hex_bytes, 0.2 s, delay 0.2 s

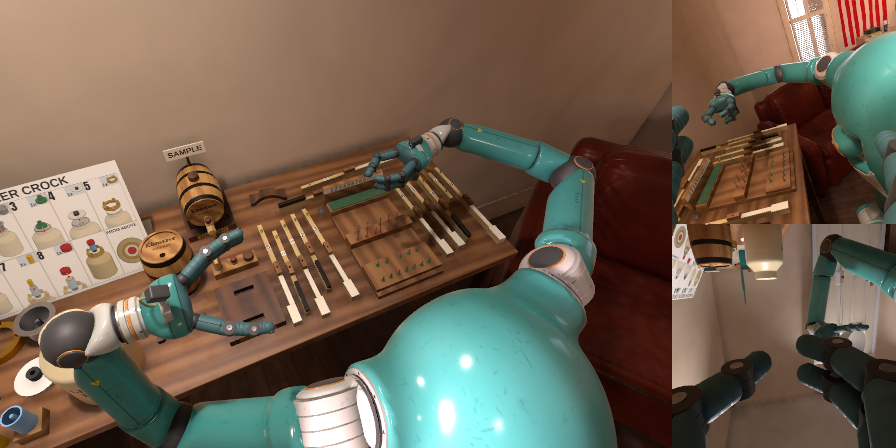R 88 598 665, -82 10 -57, 57 -1 -82, 17, tips 0 -18 145, 12 17 147, -12 17 147. L -134 500 322, 90 7 42, 37 35 -86, 126, tips 0 75 145, 12 -74 147, -12 -74 147. Base. Camera 893, 0 75 66, 100 0 0

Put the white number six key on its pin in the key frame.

A258C77CA646AA84DBDC6800800800800800800800800800800800800800800800000800800800800800800800800800800800800
